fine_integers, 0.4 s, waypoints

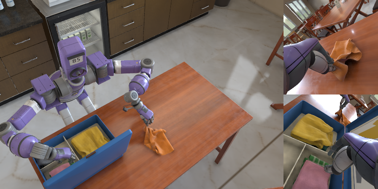R 489 -288 162, -2 -9 -100, 17 98 -9, 30, tips 15 24 124, 21 69 125, 4 69 126, -13 70 122. L 534 257 90, 16 6 -99, -91 -38 -17, 0, tips 15 -40 125, 22 -50 125, 4 -47 126, -13 -47 122. Base. Camera 1219 -365 1486, -50 41 -77, 60 80 3
48938,-28848,16219,-2724,-31182,1430,2996,1461,2436,12426,2115,6930,12528,422,6933,12550,-1293,6956,12152,53437,25744,8997,-24911,16647,-1461,0,1492,-4041,12469,2153,-4955,12543,427,-4747,12562,-1266,-4713,12185,0,0,0

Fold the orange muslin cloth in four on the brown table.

48939,-28838,16214,-2747,-31181,1348,2994,1476,2473,12428,2110,6965,12525,425,6942,12473,-1290,6962,12149,53433,25770,9156,-24885,16645,-1506,0,1629,-5458,11963,2047,-4146,12189,454,-4378,12352,-1265,-4782,12185,-17,22,0
